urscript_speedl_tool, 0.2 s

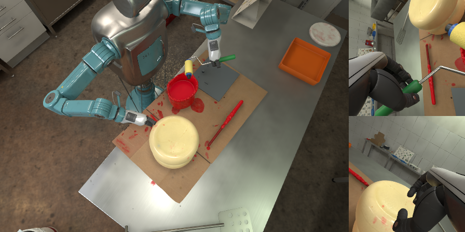R -87 850 300, 42 90 12, 85 -34 -40, 17, tips 17 24 107, 17 70 108, 6 44 74. L 234 773 590, 39 91 16, -6 -15 99, 16, tips 16 -29 124, 21 -59 125, 4 -60 125. Base. Camera 1160, 3 93 36, 100 -4 0

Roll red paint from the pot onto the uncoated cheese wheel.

speedl(in_tool([0.000, 0.000, 0.000, 0.00, 0.00, 0.00]), a=5) # right
rq_move(208) # right
set_thumb([0.000, 0.000, 0.000]) # right
set_index([0.000, 0.000, 0.000]) # right
set_middle([0.000, 0.000, 0.000]) # right
speedl(in_tool([0.000, 0.000, 0.000, 0.00, 0.00, 0.00]), a=5) # left
rq_move(252) # left
set_thumb([0.000, 0.000, 0.000]) # left
set_index([0.000, 0.000, 0.000]) # left
set_middle([0.000, 0.000, 0.000]) # left
set_base([0.035, -0.229, -0.14])
